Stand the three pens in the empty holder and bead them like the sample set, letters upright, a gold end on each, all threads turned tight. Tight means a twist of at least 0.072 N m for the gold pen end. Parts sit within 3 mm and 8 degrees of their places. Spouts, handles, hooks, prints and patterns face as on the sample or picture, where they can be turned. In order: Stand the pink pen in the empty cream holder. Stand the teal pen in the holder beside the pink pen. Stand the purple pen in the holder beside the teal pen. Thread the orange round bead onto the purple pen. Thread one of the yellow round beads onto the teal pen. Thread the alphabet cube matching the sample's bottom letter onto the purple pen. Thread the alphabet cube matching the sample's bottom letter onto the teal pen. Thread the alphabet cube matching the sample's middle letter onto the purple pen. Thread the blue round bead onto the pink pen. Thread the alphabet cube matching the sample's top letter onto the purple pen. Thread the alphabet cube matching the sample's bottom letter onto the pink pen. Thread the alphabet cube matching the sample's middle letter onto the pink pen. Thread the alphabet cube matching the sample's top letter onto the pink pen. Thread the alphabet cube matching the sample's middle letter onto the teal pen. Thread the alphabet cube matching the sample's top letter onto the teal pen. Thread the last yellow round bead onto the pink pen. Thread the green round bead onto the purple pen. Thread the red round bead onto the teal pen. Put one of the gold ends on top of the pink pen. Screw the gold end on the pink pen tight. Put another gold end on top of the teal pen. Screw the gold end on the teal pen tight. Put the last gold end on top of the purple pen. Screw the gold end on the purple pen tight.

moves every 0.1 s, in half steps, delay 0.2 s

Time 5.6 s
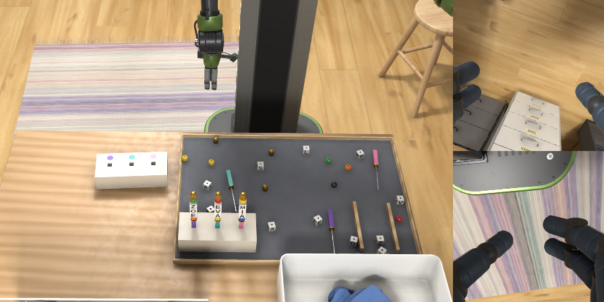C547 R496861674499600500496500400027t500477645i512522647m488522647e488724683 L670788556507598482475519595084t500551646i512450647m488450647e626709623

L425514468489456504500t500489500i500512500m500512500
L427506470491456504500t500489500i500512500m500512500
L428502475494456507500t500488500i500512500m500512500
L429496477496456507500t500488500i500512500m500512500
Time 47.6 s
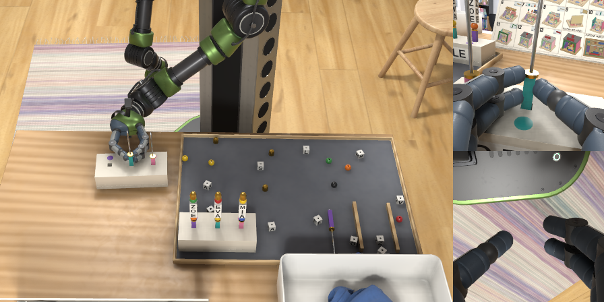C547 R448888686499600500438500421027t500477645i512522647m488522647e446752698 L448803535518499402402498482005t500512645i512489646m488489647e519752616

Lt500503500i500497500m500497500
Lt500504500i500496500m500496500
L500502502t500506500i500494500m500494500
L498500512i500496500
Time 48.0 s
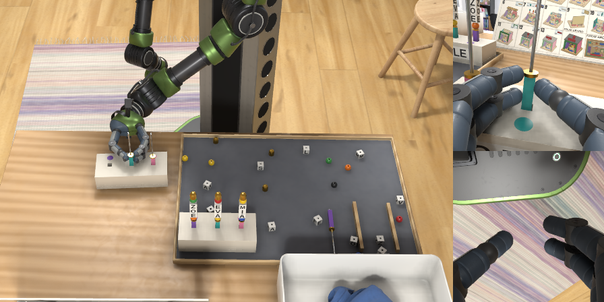C547 R448889686499600500438500421027t500477645i512522647m488522647e446752698 L448803535519499402402498481010t500514646i512487647m488487647e519752616

L497496526
L494488538
L491482541502500502500
L490472529504500509500
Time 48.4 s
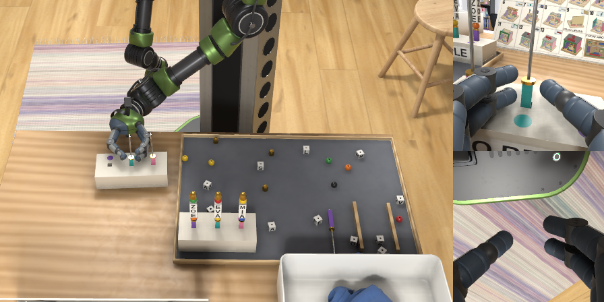C547 R448888686499600500438500421027t500477645i512522647m488522647e446752698 L447803537519499402402498481020t500519646i512482647m488482647e519752616

L487466514506500520500
L481464502510498531500
L476464499513498537500
L471464500514498540500
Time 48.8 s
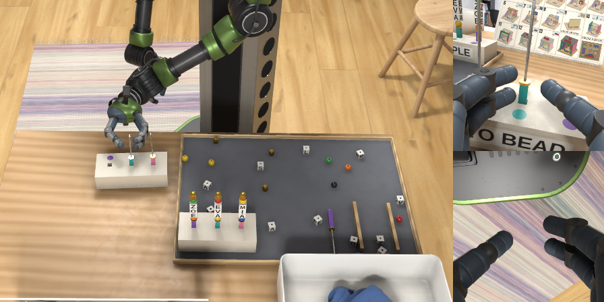C547 R448889686499600500438500421027t500477645i512522647m488522647e446752698 L445798542519502402402493481021t500520646i512482647m488482647e523752618

L471462500514500542500
L471462502514500542500
L473460504515502544500
L472458506516502542500
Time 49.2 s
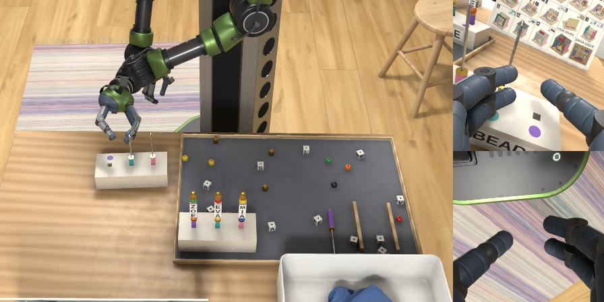C547 R448889686499600500438500421027t500477645i512522647m488522647e446752698 L440791542518515403407471478021t500520646i512482647m488482647e523752618

L472458506516502542500
L470456506514502542500
L470454508514504542500
L472454508514504542500
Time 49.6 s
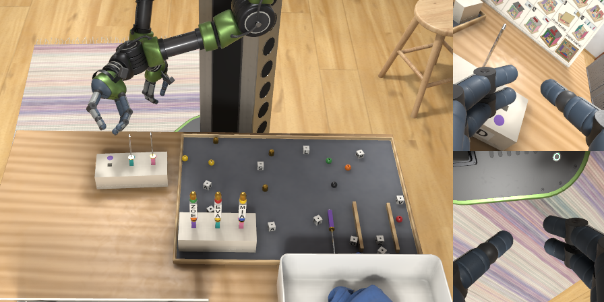C547 R448888686499600500438500421027t500477645i512522647m488522647e446752698 L435784543511529405417450475021t500520646i512482647m488482647e524752618

L474454509516504542500
L476456505516502542500
L479458504516500542500
L484462501516500542500
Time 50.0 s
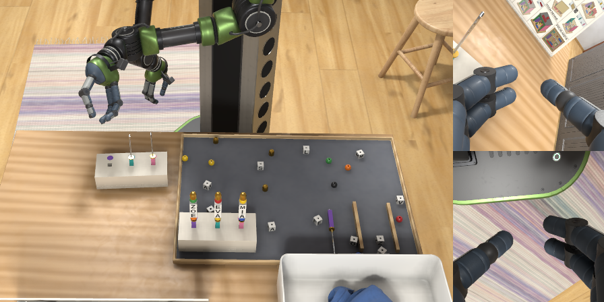C547 R448889686499600500438500421027t500477645i512522647m488522647e446752698 L429776545500540408432433471021t500520646i512482647m488482647e525752618

L486464497518498541500
L491468492518496541500
L495472487520494541500
L497478483520492539500
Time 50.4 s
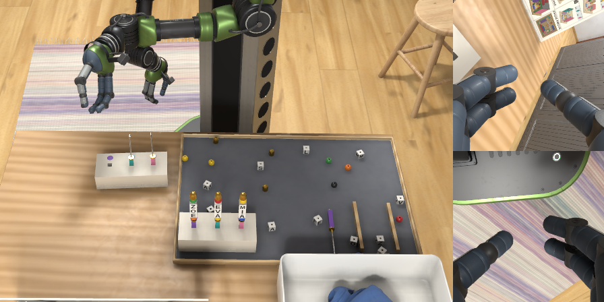C547 R448889686499600500438500421027t500477645i512522647m488522647e446752698 L425769545488548413451421463021t500520646i512482647m488482647e525752618

L501482478520492539500
L506488473518488539500
L510494469519486537500
L516500464521484537500
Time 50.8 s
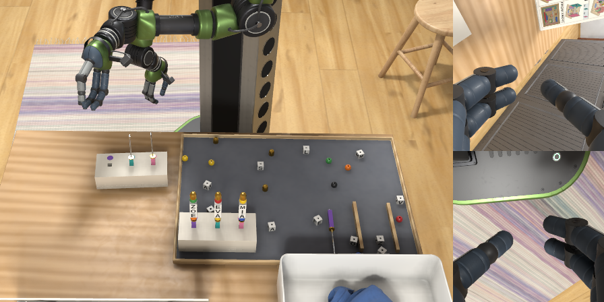C547 R448889686499600500438500421027t500477645i512522647m488522647e446752698 L424764542478555420474417450021t500520646i512482647m488482647e524752618

L518504461521482535500
L522508455521480535500
L524510454520480533500
L526510452519478535500
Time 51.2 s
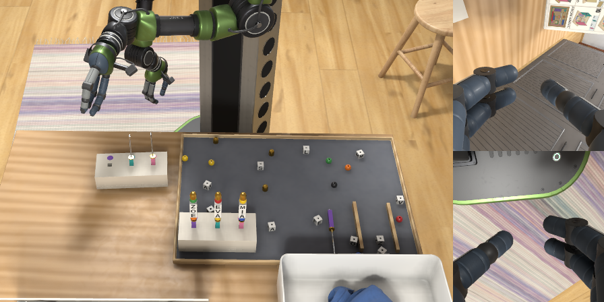C547 R448889686499600500438500421027t500477645i512522647m488522647e446752698 L426764536472560425498421438021t500520646i512482647m488482647e523752617

L528510455517478534500
L528508455517476534500
L530508455517476534500
L532506456515476534500
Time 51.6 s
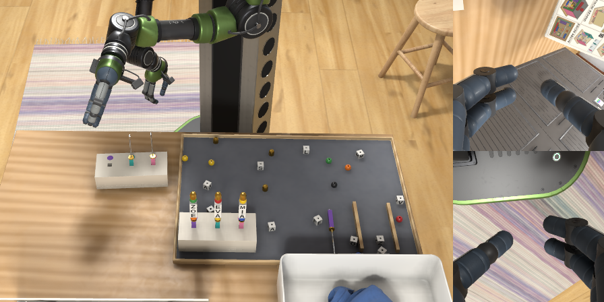C547 R448889686499600500438500421027t500477645i512522647m488522647e446752698 L430765527469563429523432430021t500520646i512482647m488482647e521752615

L532506456515476534500
L534504454513474533500
L534502454513474533500
L536502454511474535500
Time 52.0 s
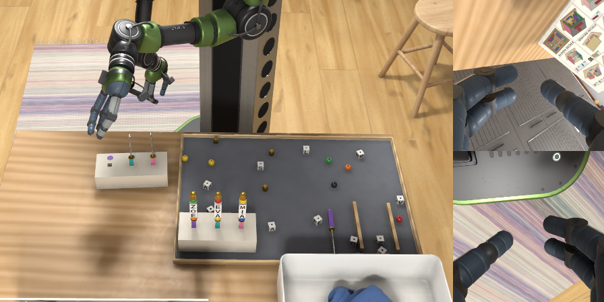C547 R448889686499600500438500421027t500477645i512522647m488522647e446752698 L435766519465563431547447429021t500520646i512482647m488482647e520752614

L538502457511474535500
L540502457511472535500
L542500458510472533500
L542498456510472533500
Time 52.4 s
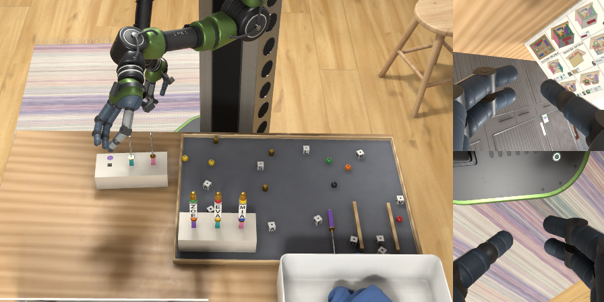C547 R448889686499600500438500421027t500477645i512522647m488522647e446752698 L441767510463561430567466435021t500520646i512482647m488482647e519752611

L544498456508472532500
L546498456507470534500
L547498459507470534500
L549498459507470534500
